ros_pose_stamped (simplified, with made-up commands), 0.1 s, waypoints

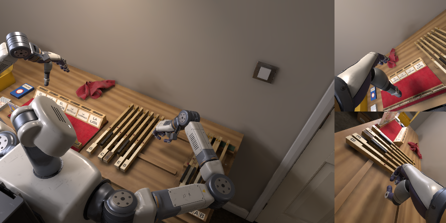R 534 -127 64, 0 1 -100, 0 100 1, 6, tips 17 32 106, 18 62 108, 6 44 74, -10 40 66, -21 39 59. L 420 343 330, 0 0 -100, -100 0 0, 96, tips 15 12 123, 21 -106 124, 4 -106 125, -13 -107 122, -28 -104 102. Base. Camera -186 -459 1031, 65 29 -70, 46 -89 6
right_pose: {position: {x: 0.5344, y: -0.1265, z: 0.0637}, orientation: {x: 0.001, y: -1.000, z: -0.005, w: 0.000}}
right_gripper: {position: 0.0059}
right_thumb: {thumb_x: 0.0172, thumb_y: 0.0320, thumb_z: 0.1064}
right_index: {index_x: 0.0182, index_y: 0.0620, index_z: 0.1075}
right_middle: {middle_x: 0.0065, middle_y: 0.0439, middle_z: 0.0739}
right_ring: {ring_x: -0.0102, ring_y: 0.0401, ring_z: 0.0657}
right_little: {little_x: -0.0213, little_y: 0.0392, little_z: 0.0593}
left_pose: {position: {x: 0.4197, y: 0.3427, z: 0.3301}, orientation: {x: 0.707, y: -0.707, z: -0.001, w: 0.001}}
left_gripper: {position: 0.0960}
left_thumb: {thumb_x: 0.0151, thumb_y: 0.0120, thumb_z: 0.1231}
left_index: {index_x: 0.0211, index_y: -0.1057, index_z: 0.1242}
left_middle: {middle_x: 0.0040, middle_y: -0.1062, middle_z: 0.1253}
left_ring: {ring_x: -0.0125, ring_y: -0.1069, ring_z: 0.1216}
left_little: {little_x: -0.0281, little_y: -0.1044, little_z: 0.1022}
base: {forward: 0.0000, left: 0.0000, turn_left: 0.000}

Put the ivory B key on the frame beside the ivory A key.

right_pose: {position: {x: 0.5348, y: -0.0552, z: 0.0458}, orientation: {x: -0.003, y: -1.000, z: 0.023, w: 0.000}}
right_gripper: {position: 0.0054}
right_thumb: {thumb_x: 0.0175, thumb_y: 0.0320, thumb_z: 0.1064}
right_index: {index_x: 0.0182, index_y: 0.0619, index_z: 0.1075}
right_middle: {middle_x: 0.0064, middle_y: 0.0429, middle_z: 0.0727}
right_ring: {ring_x: -0.0103, ring_y: 0.0402, ring_z: 0.0655}
right_little: {little_x: -0.0210, little_y: 0.0391, little_z: 0.0593}
left_pose: {position: {x: 0.4201, y: 0.3425, z: 0.3303}, orientation: {x: 0.707, y: -0.707, z: 0.000, w: 0.001}}
base: {forward: 0.0000, left: -0.0003, turn_left: 0.000}
